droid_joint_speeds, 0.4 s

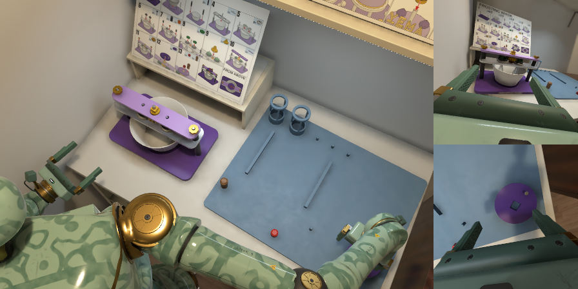R joints 97 136 -120 70 -101 74 -30, -82 -725 898, 1 1 -100, -86 -51 -1, 110. L joints -4 3 -26 110 88 -42 116, 390 -64 979, 48 -88 4, -88 -48 -1, 110. Torso joints 376. Base. Camera -190 -333 2025, 43 -9 -90, -29 -96 -4

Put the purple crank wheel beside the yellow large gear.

[0.15, -0.09, -0.09, -0.41, 0.07, 0.06, -0.33, 0.00, 0.00, 0.00, 0.00, 0.01, -0.01, 0.00, 0.01, 0.00, -0.002, 0.000, 0.000, 0.000]
